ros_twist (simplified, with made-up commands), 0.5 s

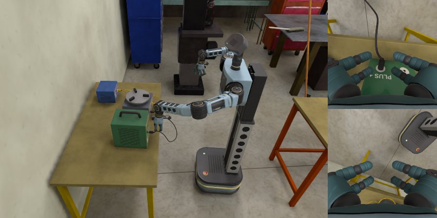R 262 -449 158, 6 4 -100, -55 84 0, 34, tips 19 -25 109, 19 25 110, -19 25 109, -19 -26 110. L 580 235 83, 9 1 -100, -16 99 0, 38, tips 19 27 111, 19 -27 112, -19 -27 111, -19 27 111. Base. Camera 430 1455 1268, 7 -78 -63, -100 -9 1

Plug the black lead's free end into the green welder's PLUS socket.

right_twist: {linear: {x: -0.001, y: 0.001, z: 0.000}, angular: {x: 0.00, y: 0.00, z: 0.00}}
right_gripper: {position: 0.034}
right_thumb: {thumb_x: 0.000, thumb_y: 0.000, thumb_z: 0.000}
right_index: {index_x: 0.000, index_y: 0.000, index_z: 0.000}
right_middle: {middle_x: 0.000, middle_y: 0.000, middle_z: 0.000}
right_ring: {ring_x: 0.000, ring_y: 0.000, ring_z: 0.000}
left_twist: {linear: {x: -0.077, y: -0.001, z: 0.080}, angular: {x: 0.00, y: 0.03, z: -0.30}}
left_gripper: {position: 0.038}
left_thumb: {thumb_x: 0.000, thumb_y: 0.000, thumb_z: 0.000}
left_index: {index_x: 0.000, index_y: 0.000, index_z: -0.003}
left_middle: {middle_x: 0.000, middle_y: 0.000, middle_z: 0.000}
left_ring: {ring_x: 0.000, ring_y: 0.000, ring_z: 0.000}
cmd_vel: {linear: {x: 0.000, y: 0.000}, angular: {z: 0.000}}
